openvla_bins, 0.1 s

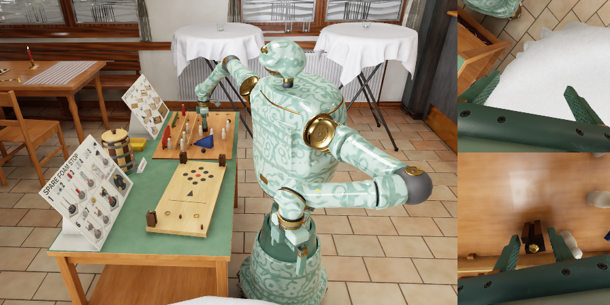R -143 -168 2047, 1 86 51, 12 50 -86, 48. L 164 289 971, 2 86 51, 45 45 -78, 110. Base. Camera 942, -2 -86 -51

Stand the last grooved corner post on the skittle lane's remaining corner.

128 129 128 128 128 128 112 128 128 128 128 128 128 255 128 128 128
